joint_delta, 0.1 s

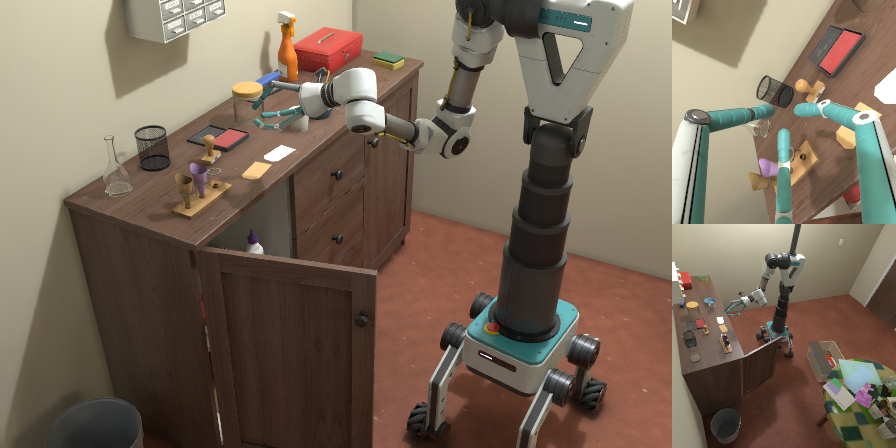R joints -7 11 18 128 -43 -85 -128, 347 -631 544, 22 -89 -39, -10 38 -92, 27, tips 0 -19 199, 18 10 199, -18 10 199. Torso joints 374. Base. Camera 1547 552 1317, -66 -52 -55, -61 79 -1

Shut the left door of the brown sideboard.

R548490431478476485494502t500498500i501501501m499500501 B500500500
